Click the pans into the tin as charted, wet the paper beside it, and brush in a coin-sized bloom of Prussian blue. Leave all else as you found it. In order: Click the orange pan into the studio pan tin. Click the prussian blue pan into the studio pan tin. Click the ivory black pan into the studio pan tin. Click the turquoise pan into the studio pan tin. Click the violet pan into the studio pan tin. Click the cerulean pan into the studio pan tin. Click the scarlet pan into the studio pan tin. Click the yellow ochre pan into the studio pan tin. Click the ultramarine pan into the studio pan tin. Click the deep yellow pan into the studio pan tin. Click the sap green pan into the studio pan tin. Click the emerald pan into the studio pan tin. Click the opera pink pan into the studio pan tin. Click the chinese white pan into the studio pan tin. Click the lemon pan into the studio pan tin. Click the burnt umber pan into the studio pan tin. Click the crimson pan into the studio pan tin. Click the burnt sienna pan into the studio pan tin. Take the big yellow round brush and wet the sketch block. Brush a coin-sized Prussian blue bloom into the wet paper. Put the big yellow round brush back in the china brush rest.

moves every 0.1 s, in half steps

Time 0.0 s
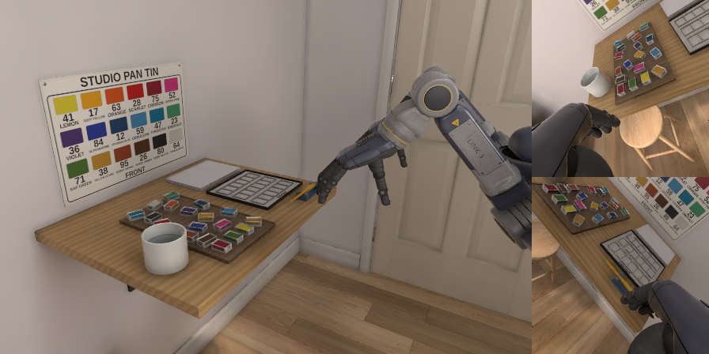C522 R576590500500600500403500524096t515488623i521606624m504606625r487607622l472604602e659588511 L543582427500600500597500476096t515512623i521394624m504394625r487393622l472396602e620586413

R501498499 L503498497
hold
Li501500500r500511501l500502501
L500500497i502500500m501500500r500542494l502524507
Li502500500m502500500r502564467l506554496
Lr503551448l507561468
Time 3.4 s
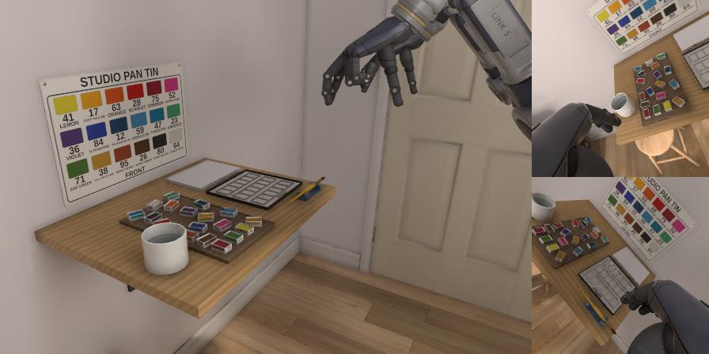C522 R576542500500600500403500524096t515488623i521606624m504606625r487607622l472604602e659539512 L543535427500600500597500476096t515512623i523394624m506394625r490460566l479461559e620538413

R503454497e500458500 L500454497e500456500
R501456496e500460500 L501458496e500458500
R500456497e500458500 L503456497e500458500
R501456499e500458500 L503456497e500458500
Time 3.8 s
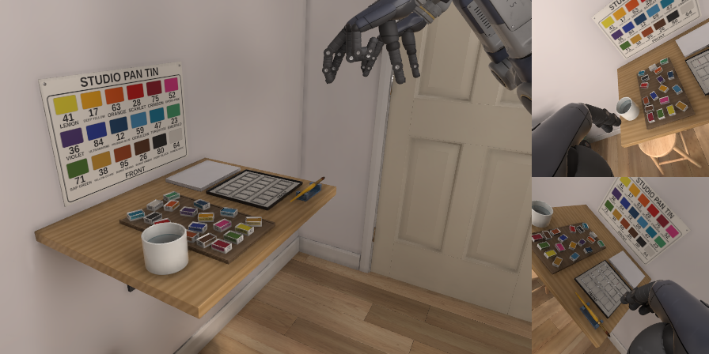C522 R576532500500600500403500524096t515488623i521606624m504606625r487607622l472604602e659529512 L543525427500600500597500476096t515512623i523394624m506394625r490460566l479461559e620528413

R503460497e500462500 L503460497e500462500
R503464497e500468500 L503466497e500468500
R501470496e501472499 L503472497e501472499
R501480496e504480498 L501480496e504478498
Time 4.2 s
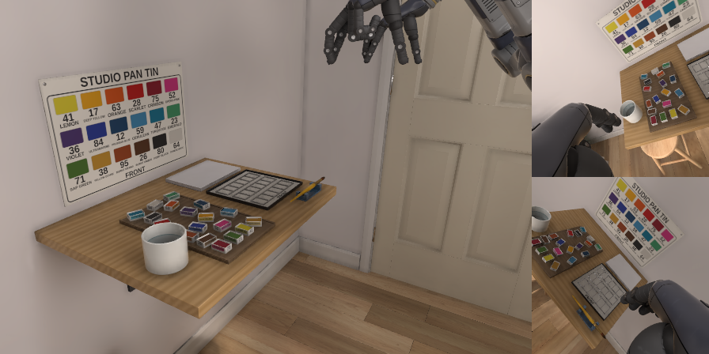C522 R576524500500600500403500524096t515488623i521606624m504606625r487607622l472604602e659521512 L543516427500600500597500476096t515512623i523394624m506394625r490460566l479461559e620520413

R503490497 L501490496
hold
hold
L501496499
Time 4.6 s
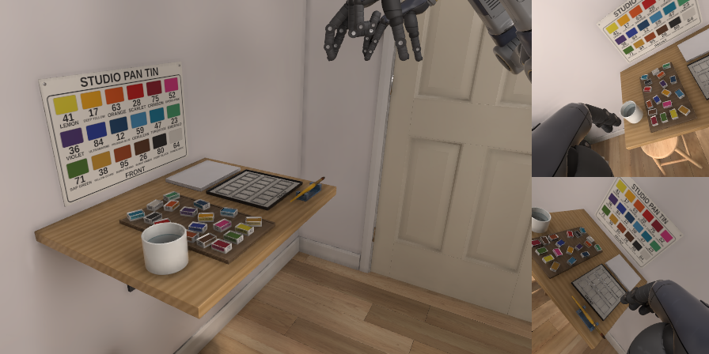C522 R576523500500600500403500524096t515488623i521606624m504606625r487607622l472604602e659520511 L543515427500600500597500476096t515512623i523394624m506394625r490460566l479461559e620519413

hold
hold
Le492504501
Le483512501
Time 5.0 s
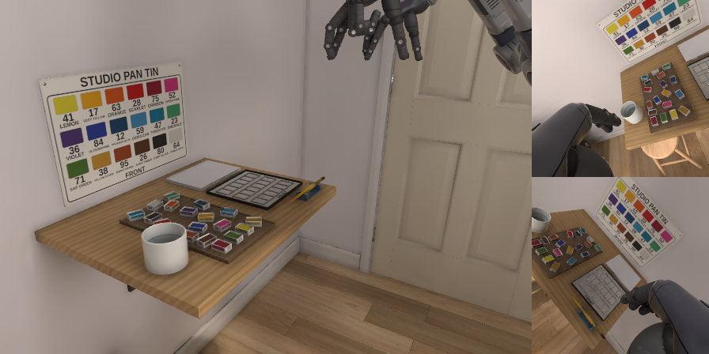C522 R576523500500600500403500524096t515488623i521606624m504606625r487607622l472604602e659520511 L543515427500600500597500476096t515512623i523394624m506394625r490460566l479461559e620519413

hold
hold
hold
hold
B502498500
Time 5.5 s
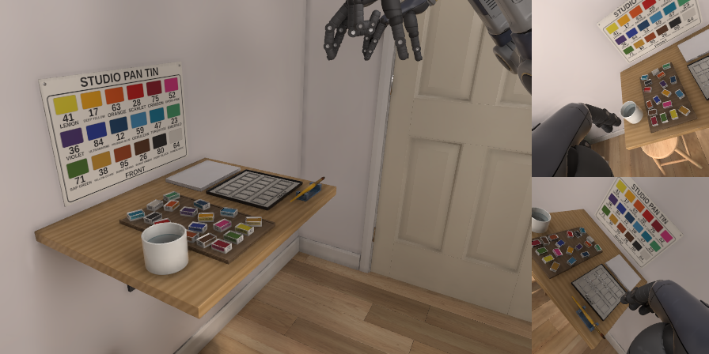C522 R576523500500600500403500524096t515488623i521606624m504606625r487607622l472604602e659520511 L543515427500600500597500476096t515512623i523394624m506394625r490460566l479461559e618521413

B506494501
B513488501
B519483502
B525477503
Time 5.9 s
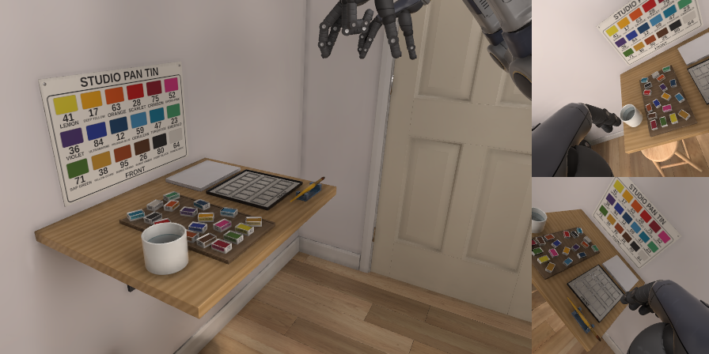C522 R574522503500600500403500524096t515488623i521606624m504606625r487607622l472604602e655520517 L541514430500600500597500476096t515512623i523394624m506394625r490460566l479461559e614521419

B531472504
B536467504
B540463504
B544460504
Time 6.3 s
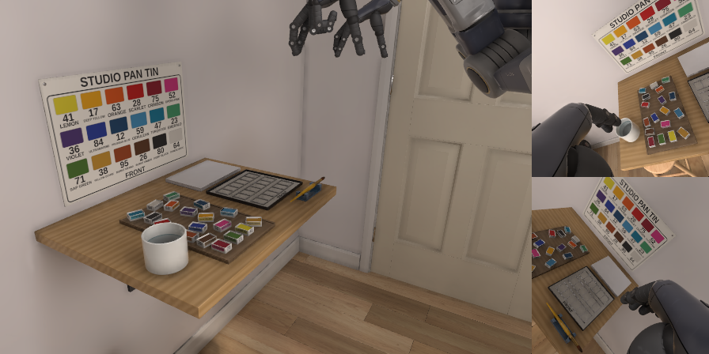C522 R559523522500600500403500523096t515488623i521606624m504606625r487607622l472604602e642520535 L527515448500600500597500477096t515512623i523394624m506394625r490460566l479461559e602521436

B547457505
B549455505
B551454506
B552454506
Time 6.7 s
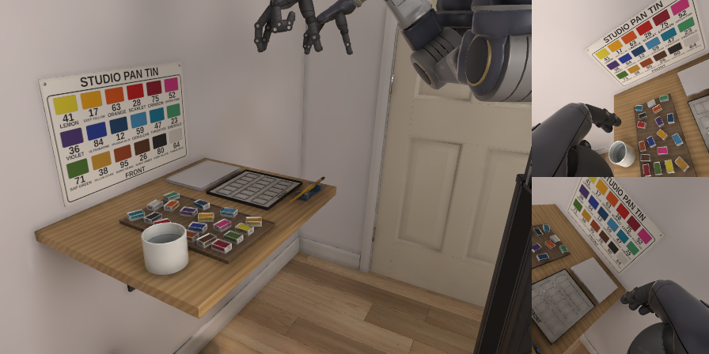C522 R543523542500600500402500522096t515488623i521606624m504606625r487607622l472604602e623520559 L512515468500600500598500479096t515512623i523394624m506394625r490460566l479461559e585521459

B551454505
B549454505
B548456505
B546459505
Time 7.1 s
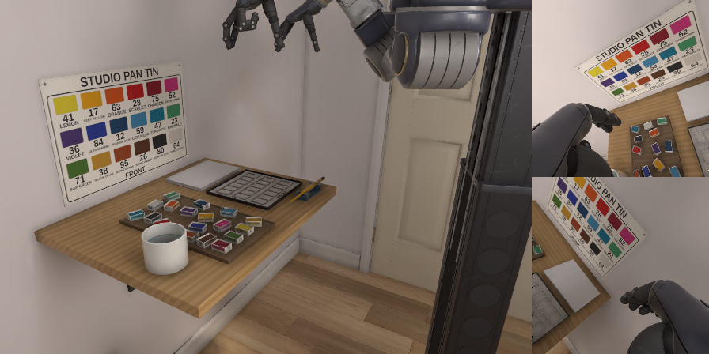C522 R521523568500600500402500520096t515488623i521606624m504606625r487607622l472604602e604520583 L492515493500600500598500481096t515512623i523394624m506394625r490460566l479461559e568521483

B542462505
B537465504
B533470503
B528475503
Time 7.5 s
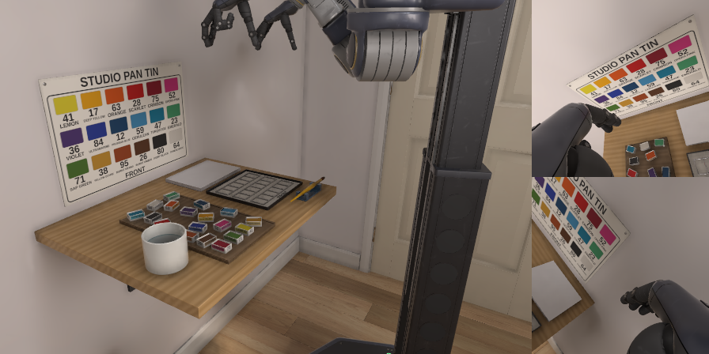C522 R506523585501600500402501518096t515488623i521606624m504606625r487607622l472604602e589520602 L478515511500600500598500482096t515512623i523394624m506394625r490460566l479461559e554521501

B522480503
L504498493 B516485502
B510491501
hold
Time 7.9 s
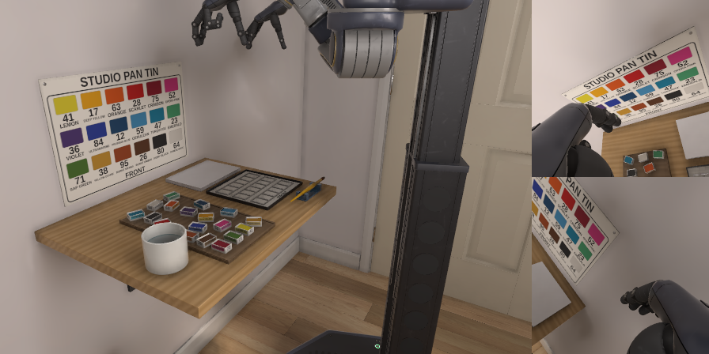C522 R499523593501600500402501518096t515488623i521606624m504606625r487607622l472604602e582520610 L471515518500600500598500482096t515512623i523394624m506394625r490460566l479461559e547521509

hold
L504500493t500499500i501502501m500501500 B500500500
L497508495500502500500t500491501i501512501m500509500e503500500
L490520496500506500500t500488501i500514501m500512500e511500499
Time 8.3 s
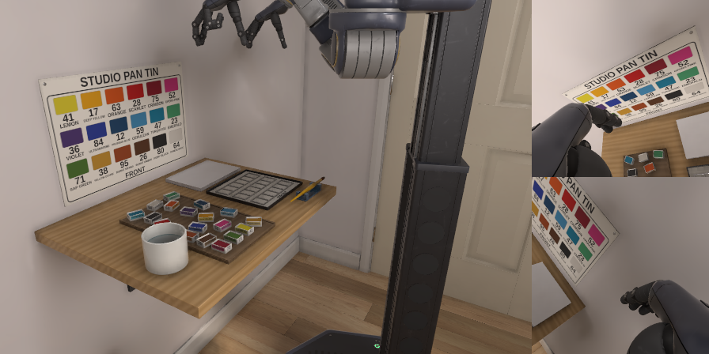C522 R500522592500600500402500518096t515488623i521606624m504606625r487607622l472604602e581520610 L472515517500600500598500482096t515512623i524396625m506394625r490460566l479461559e548521509

L483538493500512500500t500486501i500512500m500512500e517504499
L479554484500518500500t500489500i500510499m500512500e510518498
L474568475500522500500t500489500i500511500m500512500
L468580469501524501500t500487500i500512500m500512500
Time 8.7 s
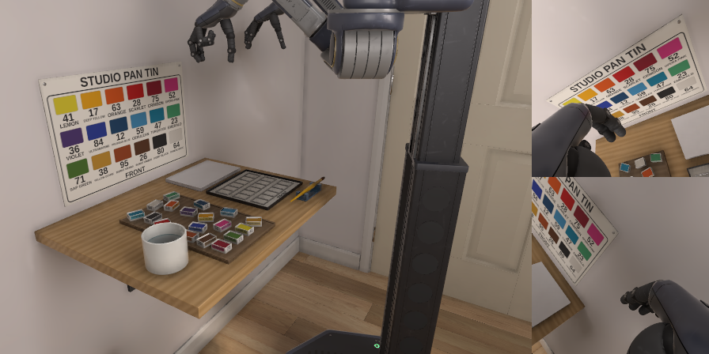C522 R499523593500600500402500518096t515488623i521606624m504606625r487607622l472604602e581520610 L466527515501600499595499469065t515494624i524415625m506413625r490460566l479461559e549524509

L464586471501526501500t500494500i500506500m500511500
L464586474500528500500t500496500i500505500m500505500e477538493
L466586475500528500500t500497500m500504500e477534493
L466584475501526501500e470538489
